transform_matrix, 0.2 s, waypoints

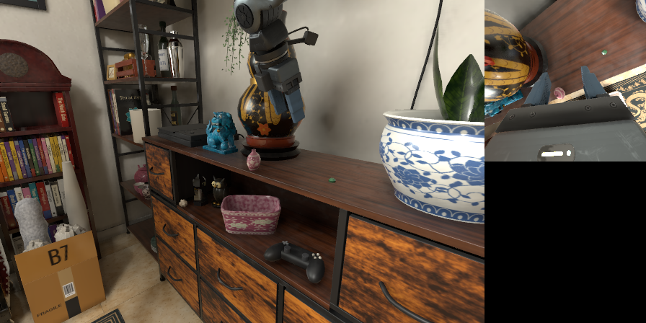R 713 -42 403, 50 3 -87, -27 -94 -18, 60. Camera 235 -404 450, 65 71 -27, 74 -67 -1
matrix: 0.824 -0.271 0.498 0.713 -0.327 -0.945 0.025 -0.042 0.464 -0.184 -0.867 0.403; gripper: 0.060

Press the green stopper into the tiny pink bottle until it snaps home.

matrix: 0.766 -0.199 0.611 0.717 -0.251 -0.968 0.001 -0.077 0.591 -0.154 -0.792 0.375
